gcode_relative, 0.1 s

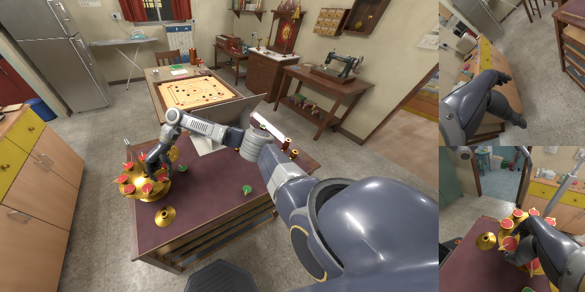R 489 36 959, -45 4 -89, 7 100 1, 23, tips 15 20 124, 14 70 126, 7 45 62, -10 43 56, -22 42 51. L 430 556 983, 0 0 -100, -100 -9 0, 96, tips 15 12 123, 21 -106 124, 4 -106 125, -13 -107 122, -28 -104 102. Base. Head -25 45. Camera 108 -32 1445, 64 -30 -71, -42 -91 0

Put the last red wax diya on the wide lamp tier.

T1 G91 G1 X0.0 Y0.0 Z0.0 A0.0 B0.0 C0.0 S24.5
T1 M100 (thumb) 0.0 -1.1 0.0
T1 M100 (index) -0.2 1.4 0.1
